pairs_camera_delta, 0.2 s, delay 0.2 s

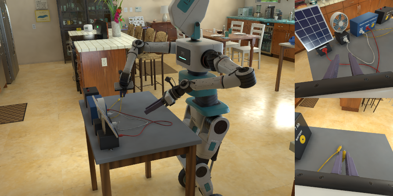R -185 -21 2066, -14 44 89, 97 -11 21, 12. L 1 69 1551, -79 51 33, 17 -34 93, 33. Base. Camera 736, -3 -94 -34

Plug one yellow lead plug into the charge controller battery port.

R: position x=-2 y=-5 z=-30 rotation rx=-0.6 ry=-16.1 rz=-5.6 grip=-11 | L: position x=+0 y=+0 z=+0 | base forward=+0 left=+0 turn_left=+0.0
